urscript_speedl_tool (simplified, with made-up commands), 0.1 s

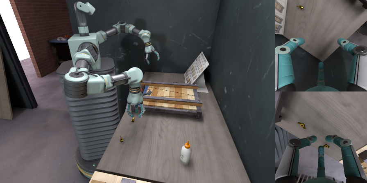R -26 532 711, 0 100 1, -6 1 -100, 29, tips 0 -23 146, 20 11 147, -19 12 146. L 126 442 1440, 25 97 5, -63 20 -75, 100, tips 0 58 147, 51 -29 146, -50 -29 147. Base. Camera 663, -1 48 88, 100 3 0

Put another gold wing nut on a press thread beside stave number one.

right: speedl(in_tool([-0.186, 0.111, 0.096, -0.03, 0.00, -1.40]), a=5)
right: rq_move(201)
right: set_thumb([0.000, 0.000, 0.000])
right: set_index([0.000, 0.000, 0.000])
right: set_middle([0.000, 0.000, 0.000])
left: speedl(in_tool([0.000, 0.000, 0.000, 0.00, 0.00, 0.00]), a=5)
left: rq_move(75)
left: set_thumb([0.000, 0.000, 0.000])
left: set_index([0.000, 0.000, 0.000])
left: set_middle([0.000, 0.000, 0.000])
set_base([0.000, 0.000, 0.00])
